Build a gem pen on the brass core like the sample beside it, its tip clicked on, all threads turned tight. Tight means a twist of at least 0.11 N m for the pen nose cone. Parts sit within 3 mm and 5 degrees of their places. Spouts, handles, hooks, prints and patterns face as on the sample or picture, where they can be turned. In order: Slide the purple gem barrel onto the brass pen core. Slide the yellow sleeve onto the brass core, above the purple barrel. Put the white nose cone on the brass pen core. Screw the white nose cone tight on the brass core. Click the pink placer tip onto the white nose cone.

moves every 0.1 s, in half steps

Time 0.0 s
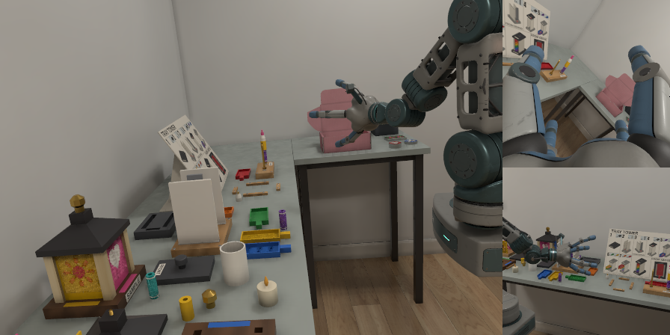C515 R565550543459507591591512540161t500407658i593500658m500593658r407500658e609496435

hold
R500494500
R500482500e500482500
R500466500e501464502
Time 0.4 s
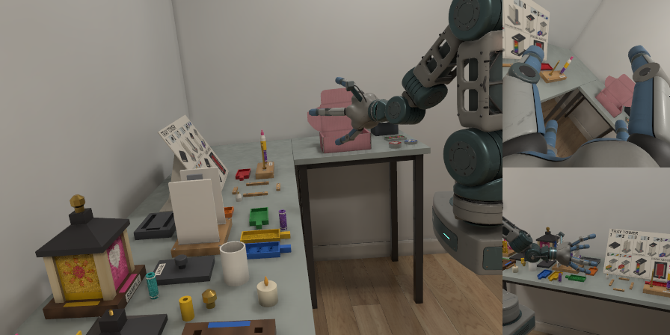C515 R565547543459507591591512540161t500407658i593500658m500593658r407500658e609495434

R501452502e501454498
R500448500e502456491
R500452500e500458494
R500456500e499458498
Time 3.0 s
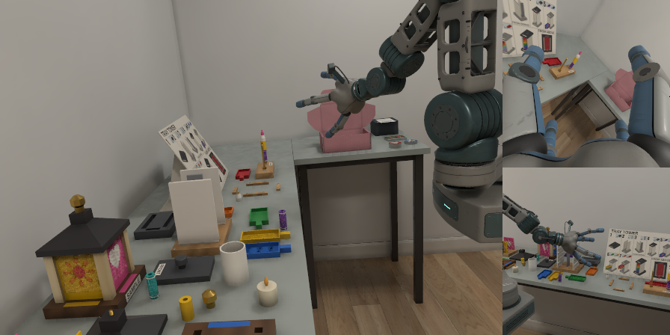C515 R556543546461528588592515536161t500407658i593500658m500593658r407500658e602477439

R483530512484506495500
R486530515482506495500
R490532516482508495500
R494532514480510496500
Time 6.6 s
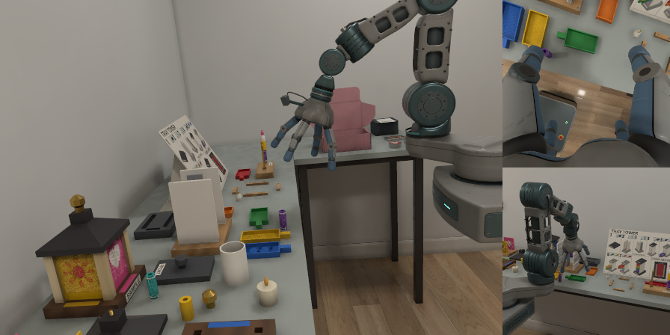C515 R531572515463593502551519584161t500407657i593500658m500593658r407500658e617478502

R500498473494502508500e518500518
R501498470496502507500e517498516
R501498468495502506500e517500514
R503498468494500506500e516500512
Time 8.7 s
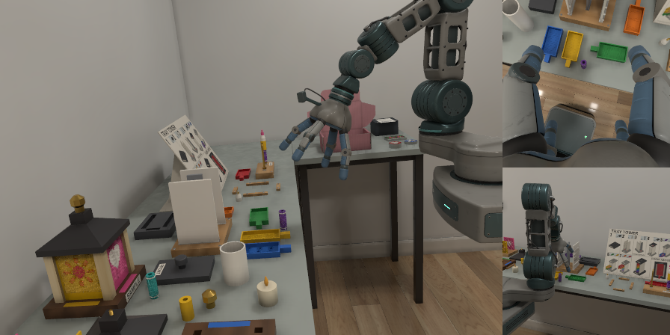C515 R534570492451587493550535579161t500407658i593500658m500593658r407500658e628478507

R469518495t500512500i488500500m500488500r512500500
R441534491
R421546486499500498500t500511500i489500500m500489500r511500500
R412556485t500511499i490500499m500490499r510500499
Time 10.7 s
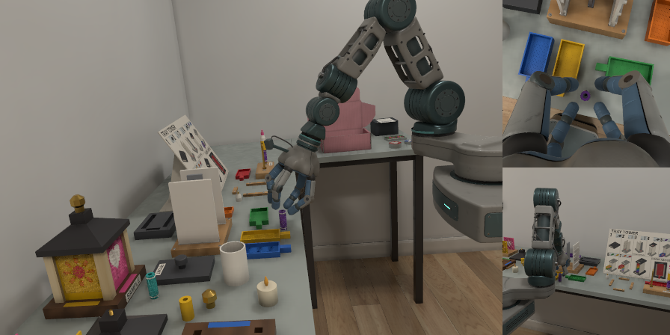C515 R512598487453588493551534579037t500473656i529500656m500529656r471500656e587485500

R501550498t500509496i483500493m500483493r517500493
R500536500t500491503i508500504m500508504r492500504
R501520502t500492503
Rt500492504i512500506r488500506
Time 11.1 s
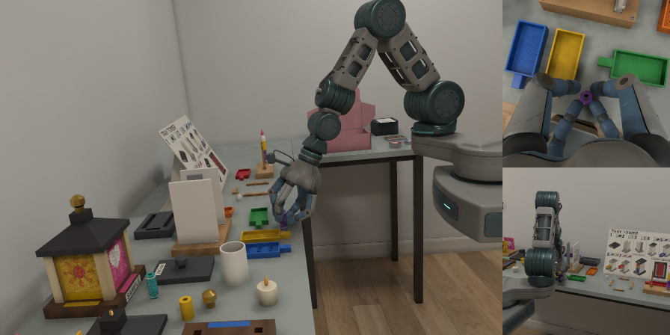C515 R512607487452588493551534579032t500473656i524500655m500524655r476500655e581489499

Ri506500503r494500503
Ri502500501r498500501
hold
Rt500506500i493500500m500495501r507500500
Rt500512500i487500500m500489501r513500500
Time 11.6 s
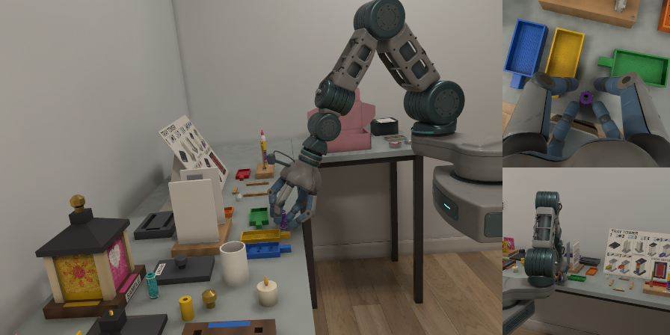C515 R512607487452588493551534579039t500471658i529500658m500529657r471500658e581489499

Rt500513500i487500500
Rt500511500i489500500m500488500
Rt500504498i494500497m500494497r506500497
Rt500504497i492500496m500492496r509500496
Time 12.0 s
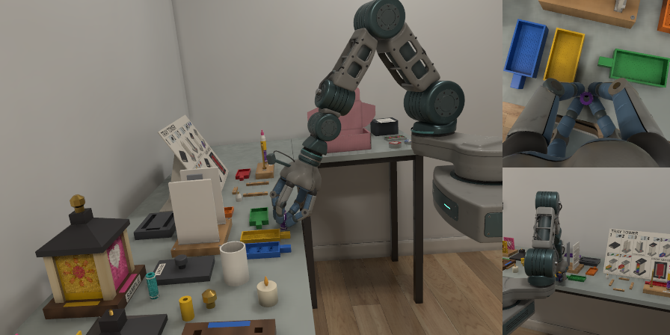C515 R512607487452588493551534579016t500483658i517500658m500519659r482500658e581489499

R500498500
R501488502
R503472510i494500497
R509456531499504498500
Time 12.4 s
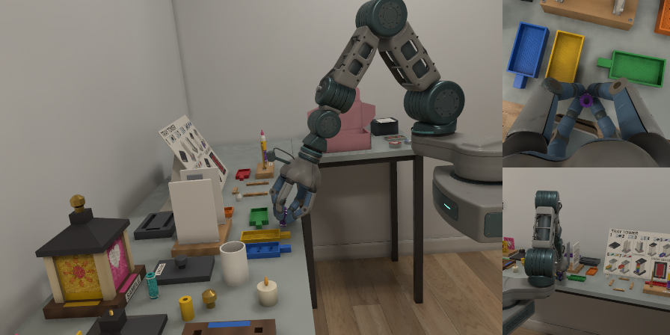C515 R512604488452588493551534579015t500484656i517500657m500518657r483500657e584487499

R514442552499510496500
R519436569499518496500
R522438579498522499500
R524440585498524499500
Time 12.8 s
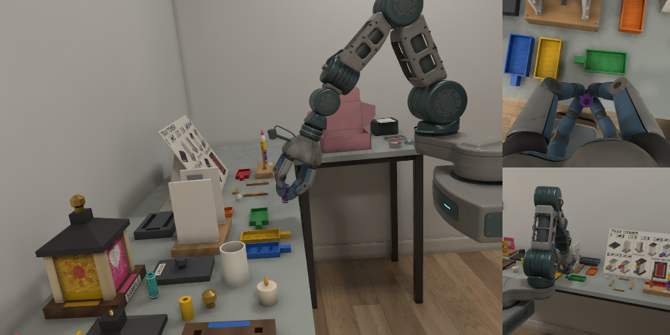C515 R516591501453588497560534572015t500484656i516500657m500518657r483500657e597482505

R525442589498524499500
R522444587499526498500
R522444587499526496500
R522444587498524494500
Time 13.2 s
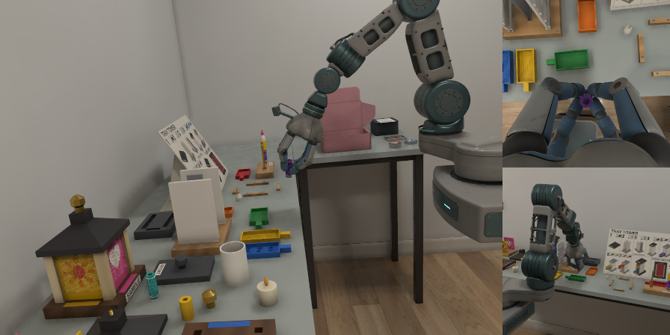C515 R521579520455589504573534559015t500484656i516500657m500518657r483500657e609479509

R522444587500524492500
R522444587499526490500
R522444587498526488500
R523444589501524489500e508504514
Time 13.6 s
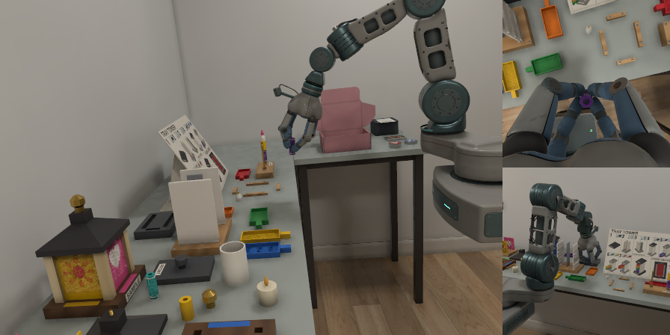C515 R527567539462592510584530544015t500484656i516500657m500518657r483500657e614478511

R522448587502524491500
R523456581500518494500
R517468570501512496500
R513486548
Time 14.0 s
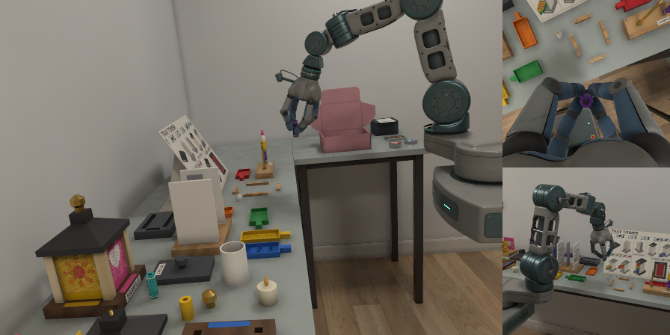C515 R532558556468594515591525533015t500484656i516500657m500518657r483500657e615479514

R508500525
hold
hold
hold
R500500500
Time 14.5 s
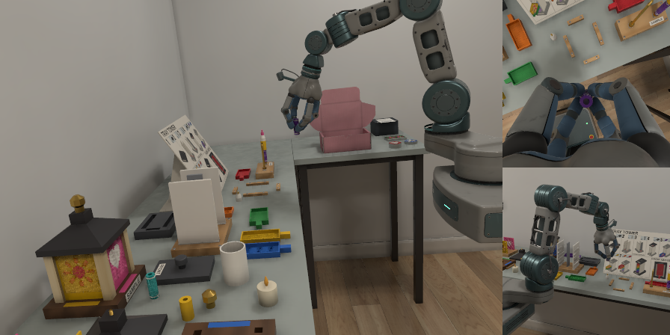C515 R533558559469594516591525532015t500484656i516500657m500518657r483500657e615479515

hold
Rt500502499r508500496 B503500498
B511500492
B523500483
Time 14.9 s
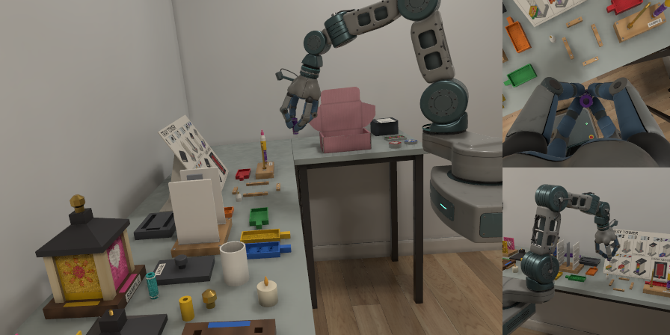C515 R531557562469594516592525531016t500483657i517500657m500518657r483500657e613479516

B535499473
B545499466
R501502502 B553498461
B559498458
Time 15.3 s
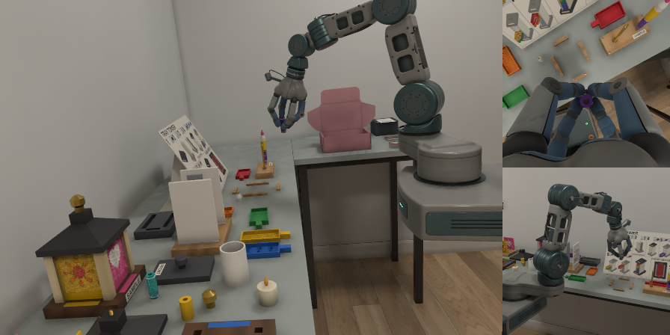C515 R522558578471594520595525521016t500483657i517500657m500518657r483500657e600479523

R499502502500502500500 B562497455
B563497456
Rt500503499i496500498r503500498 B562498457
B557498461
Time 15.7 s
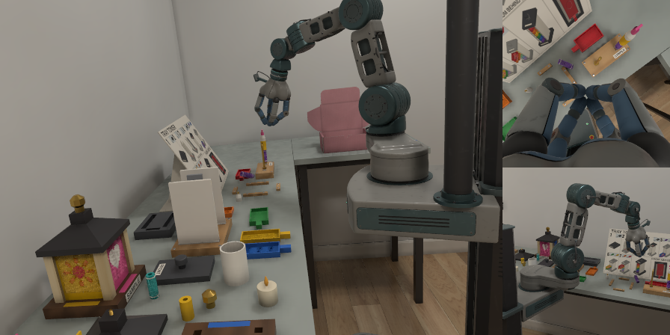C515 R511558601474594524597525507008t500486655i512500655m500513655r489500654e581479535

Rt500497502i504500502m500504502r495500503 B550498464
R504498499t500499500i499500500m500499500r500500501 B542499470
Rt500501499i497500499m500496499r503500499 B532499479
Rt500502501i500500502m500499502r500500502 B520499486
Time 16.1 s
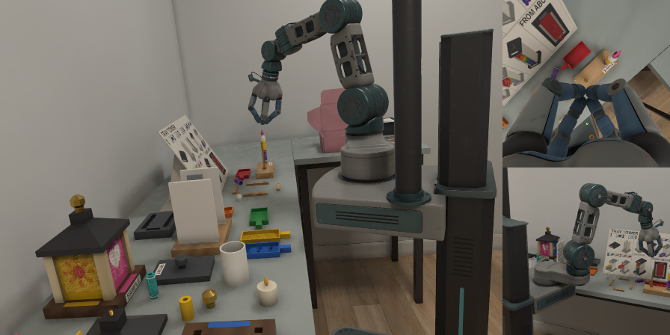C515 R507558615476594526597525499008t500486655i512500655m500513655r488500655e570479545

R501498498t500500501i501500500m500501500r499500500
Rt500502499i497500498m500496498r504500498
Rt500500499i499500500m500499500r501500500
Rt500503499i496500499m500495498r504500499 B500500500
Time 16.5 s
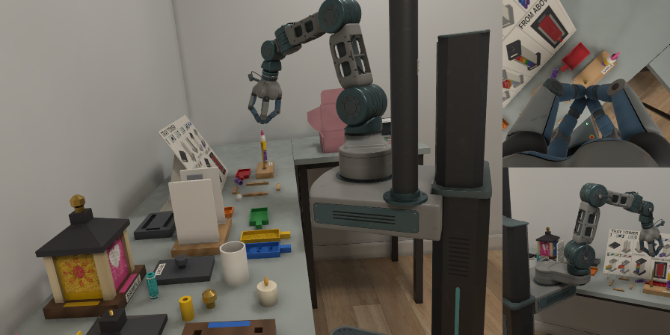C515 R507558616476594526597525499008t500486656i512500656m500513656r488500656e568479546

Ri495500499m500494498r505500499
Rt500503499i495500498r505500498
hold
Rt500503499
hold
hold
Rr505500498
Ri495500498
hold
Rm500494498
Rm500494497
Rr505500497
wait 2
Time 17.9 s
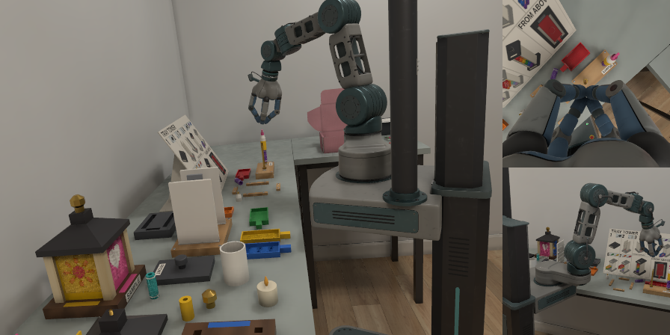C515 R507558616476594526597525499005t500488656i510500656m500512656r490500656e568479546

R493510496503492497500
R483522491509480495500t500499500i499500499m500498499r501500499
R475530487518462490500t500491501i510500501m500509501r490500501
R475532487524446484500t500484501i519500501m500518501r481500501
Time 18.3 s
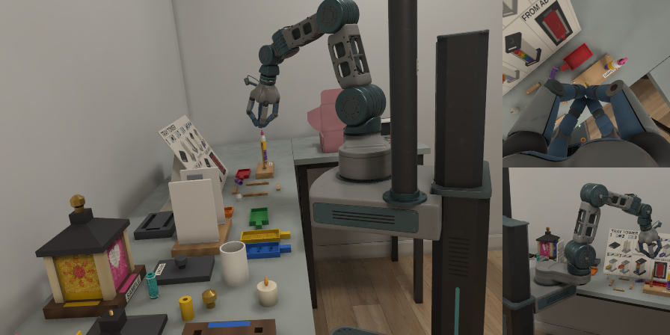C515 R504562614476593528597521514009t500485657i512500656m500513657r488500656e567480546

R475532487530438481500t500484501i519500501m500518501r481500501
R475530487531436478500i513500501r487500501
R477530486532436476500m500505500
R477530486532436476500
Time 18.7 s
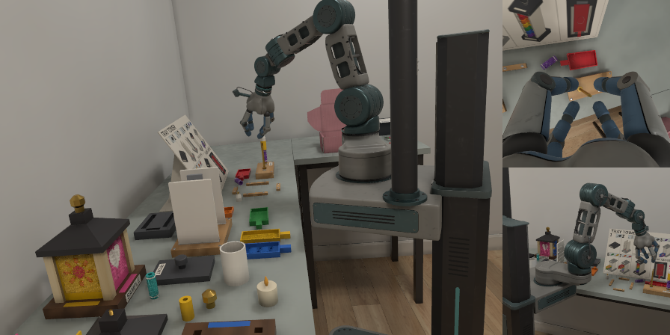C515 R499568612475590537581498559041t500470658i530500658m500530658r470500657e564480545

R475530487532438474500
R478530488531440472500
R477530486531440470500
R475530487531440470500
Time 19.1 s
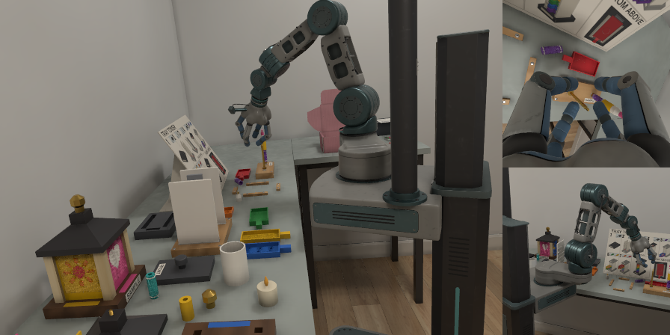C515 R493575609474585546544468584042t500469658i531500658m500530657r469500658e559480545

R478530488532440467500
R477532486531440465500
R475530487531442465500
R478532488533444463500
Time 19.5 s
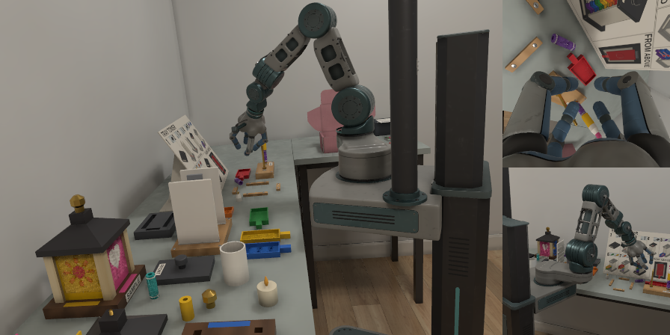C515 R488581607474581553495444583042t500469658i531500658m500530657r469500658e551482545

R477530486532444461500e455518497
R477532486532446461500e455518495
R478532488532448461500e450520494
R478532488533448459500
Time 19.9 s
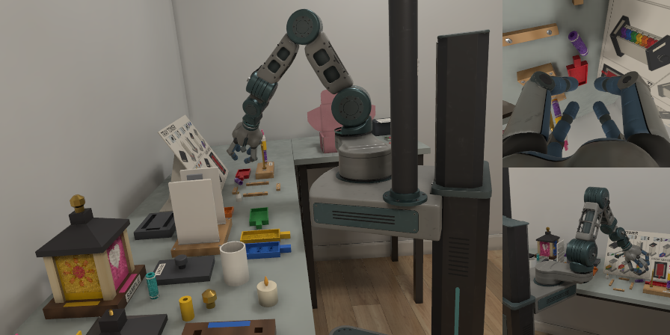C515 R483588605473575561448436556042t500469658i531500658m500530657r469500658e541486544

R477536486531450457500
R477540486530454460500
R478540490520468471500
R485534492512484484500
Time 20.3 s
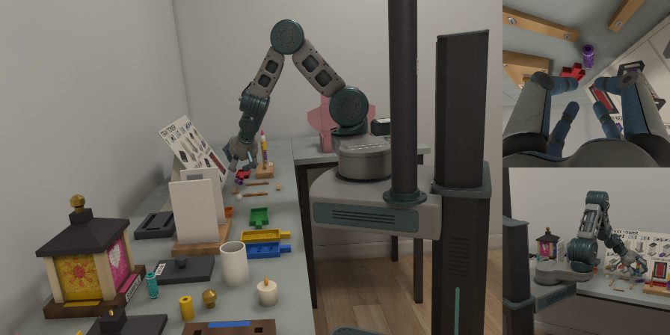C515 R478596602473570566418447522042t500469658i531500658m500530657r469500658e528491542

R494520495505494494500
hold
hold
hold
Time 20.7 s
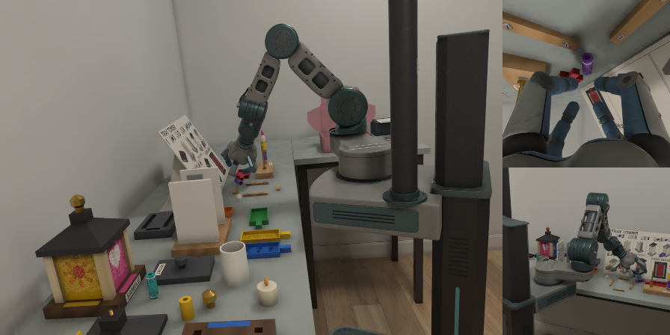C515 R478598602473569567416449519042t500469658i531500658m500530657r469500658e525493542

hold
R499514502
R497528503
R494534502
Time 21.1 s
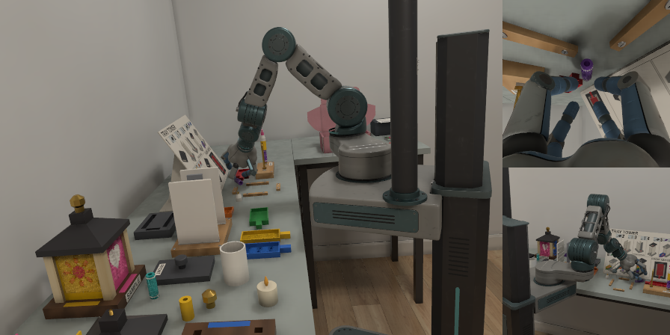C515 R477602602473569567416449519042t500469658i531500658m500530657r469500658e523495542

R496530499
R498524501
R500518500
R502510499
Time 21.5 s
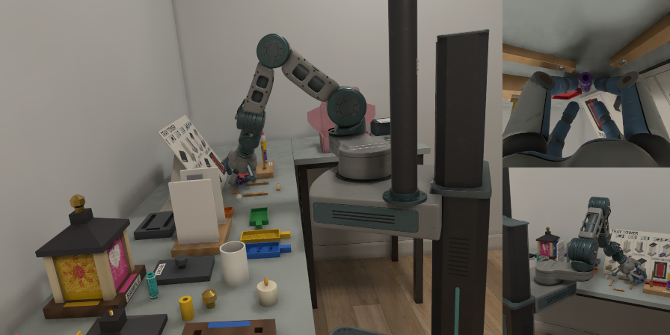C515 R477607602473569567416449519042t500469658i531500658m500530657r469500658e519499543

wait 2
R500500500
hold
R500502500t500511500i489500500m500490500r511500500
R500504500t500504498i495500498m500495498r505500498
R500506500t500504500i496500500m500496500r504500500
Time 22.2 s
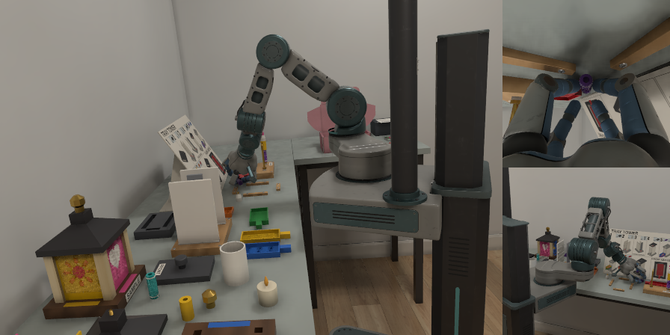C515 R477607602473569567416449519030t500476658i525500658m500525657r475500658e518499543

R500504500i499500500m500495500r505500500
R500504500t500499501i501500501m500497501r503500501
Rt500498500m500496500r504500500
Rt500502499i497500498m500498498r502500498
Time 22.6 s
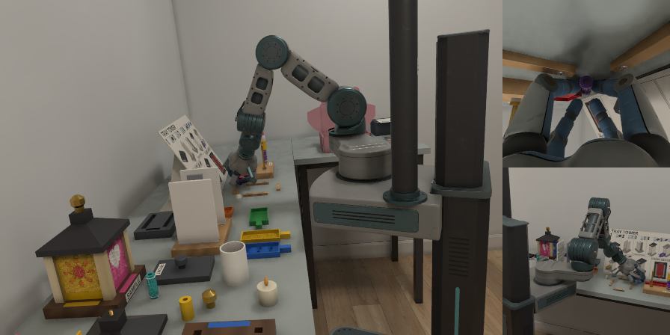C515 R477608602473569567416449519027t500475657i525500657m500521657r479500657e518500543

R500504500t500505498i492500497m500494497r506500497
Rt500508497i488500495m500491495r510500495
Rt500506498i491500497m500494497r507500497
Rt500502500i496500499m500501500r500500499
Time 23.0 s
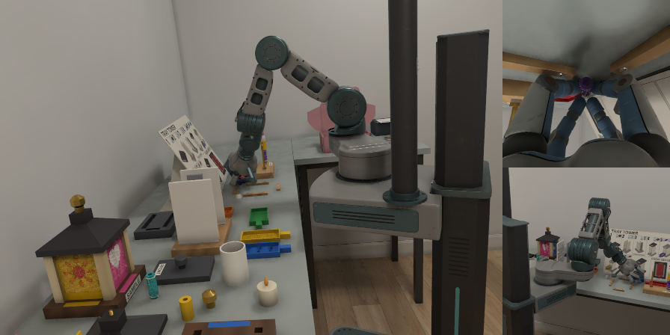C515 R477608602473569567416449519017t500478656i522500656m500514653r487500653e518500543

R500498500t500501500i497500499m500504502r495500502
R500486500499502502500
R501468502497508509500
R505450503487520525500
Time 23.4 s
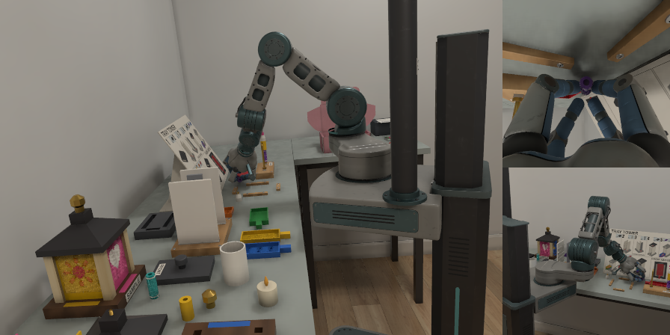C515 R477604602472569567420445524022t500477657i523500657m500518655r482500655e520498543

R509438502477532541500
R516438504471542549500t500503499i496500498r501500500
R518444503470544551500t500504498i494500497m500499499r502500499
R520450504468544552500t500505498i493500497m500497499r503500499
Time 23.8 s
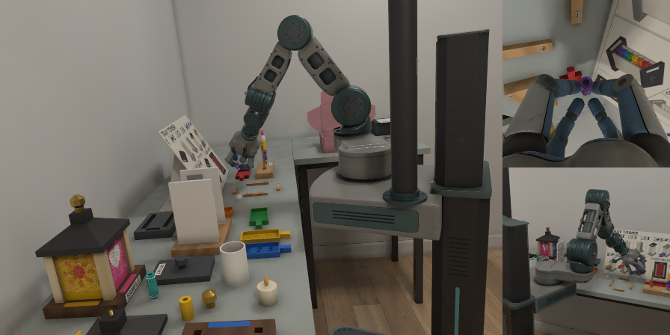C515 R480592602466571561455430556021t500477657i523500657m500517655r483500655e536488544

R525452505467546550500i492500497m500496498r504500498
R531454507465546548500t500506498i491500496m500496498r504500498
R535458506465546548500i490500496m500496498r504500498
R540460507464546546500
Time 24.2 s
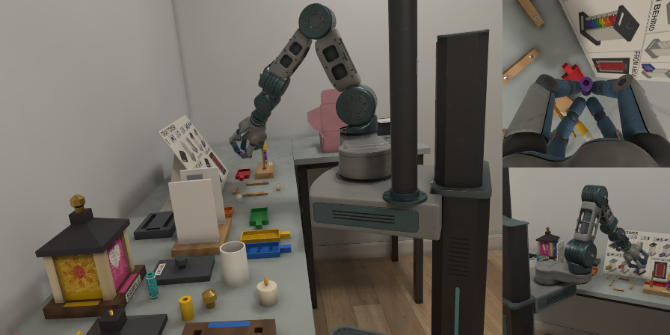C515 R487582603460573556503440580017t500478657i522500656m500513653r487500653e552482543

R542464506461546545500t500506497
R542466508461546545500
R547470509459546544500
R548474508458544542500
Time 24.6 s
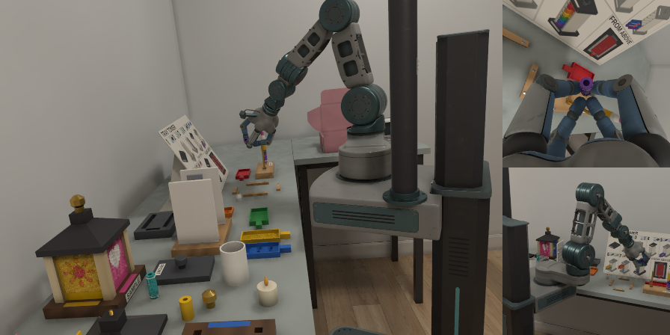C515 R496575605454574549547473584016t500478656i522500656m500512653r487500653e568479541

R548474508458546542500
R548476508456546541500
R550478508455546539500e557500487
R551478510455546539500
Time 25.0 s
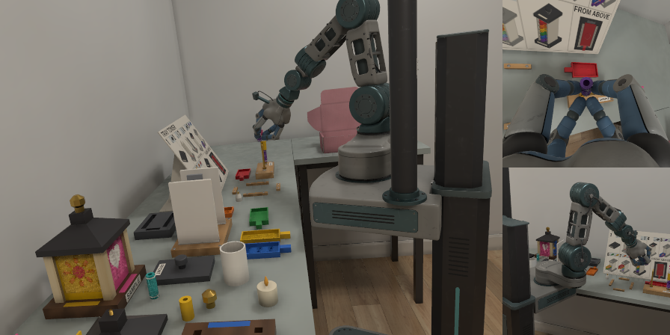C515 R506570606447573543575516564016t500478656i522500656m500512653r487500653e580478538

R554478507455544537500
R555478508460540533500
R557482510466532525500
R546492507477518515500
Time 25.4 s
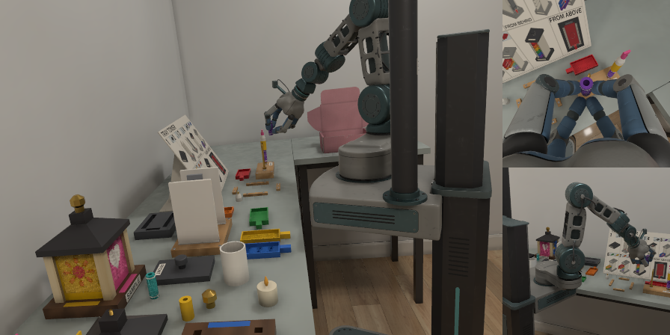C515 R518566607442572538581547534016t500478656i522500656m500512653r487500653e589478535

R525504505492508507500t500504498i492499496m500501500r499500500
R509508502t500502499i496499498m500505502r496500502
R502504499500500500500t500501500i497499499m500506503r494500503
R500500500i497499499r495500502
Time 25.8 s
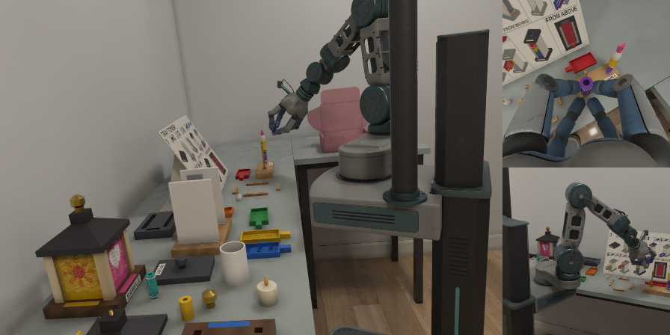C515 R520567607442572538581549532021t500476657i523500657m500517655r483500655e590478535

Ri497499499
hold
R495502504
R484506509
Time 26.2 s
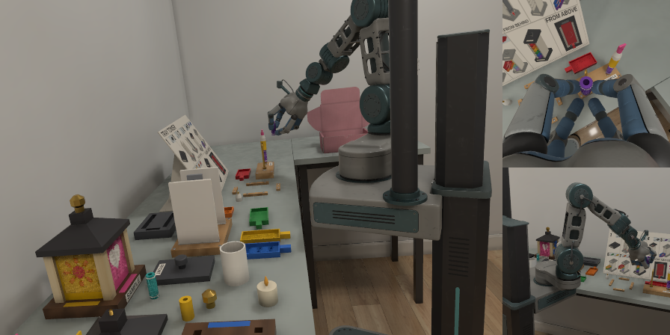C515 R519567608442572538581549532023t500476657i523500657m500518655r482500655e590478535

R474510516499500498500
R468512520
R465514521499500498500
R463514524
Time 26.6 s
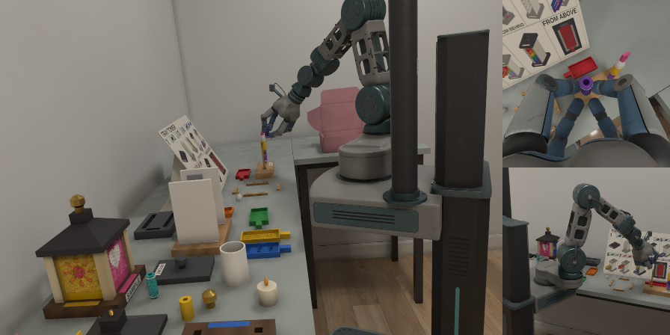C515 R512570612442573537582548532023t500476657i523500657m500518656r481500655e584479541

R467514521
R474514516499500498500
R483514512
R493516504
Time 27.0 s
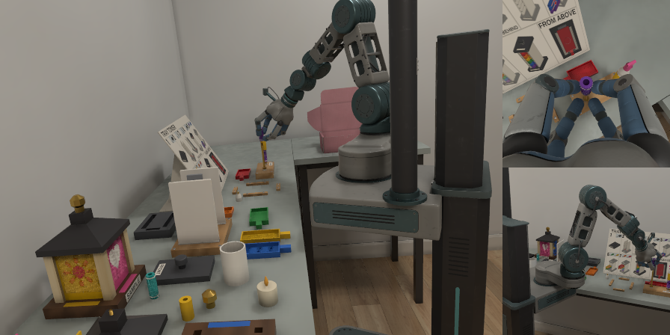C515 R507573616443574537582548531023t500476657i523500657m500518656r481500655e579481547

R500518500
R502518499
R500520500
R500520500t500503499i497499499
